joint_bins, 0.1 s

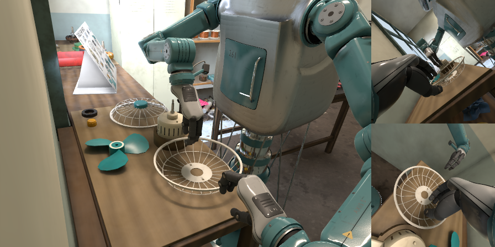R joints 71 4 -78 97 60 -74 5, 381 113 96, -2 -15 -99, 14 98 -16, 26, tips 15 26 124, 21 67 125, 4 67 125. L joints 36 54 -31 55 -41 103 71, 406 349 79, -5 -69 -72, 5 72 -69, 30, tips 15 -24 125, 21 -70 125, 4 -69 125. Torso joints 278. Base. Camera 684 630 440, -44 -77 -46, -89 46 6

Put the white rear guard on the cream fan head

126 132 127 140 120 124 144 68 128 128 128 128 128 128 128 128 128 138 122 122 125 119 134 127 80 128 128 128 128 128 128 128 128 128 128 128 128 128
